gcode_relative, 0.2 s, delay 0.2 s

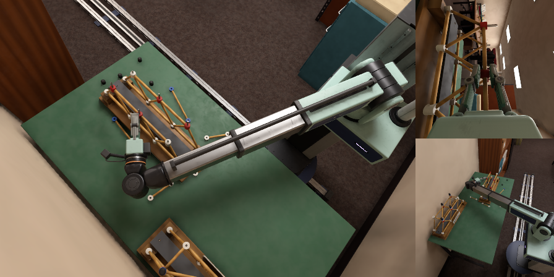R 705 -518 175, -65 -76 0, 0 0 100, 19. Base. Camera 901 -140 1012, -36 -17 -92, -68 72 12

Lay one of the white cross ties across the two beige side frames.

G91 G1 X3.2 Y0.0 Z-0.1 A0.0 B0.0 C0.0 S34.5
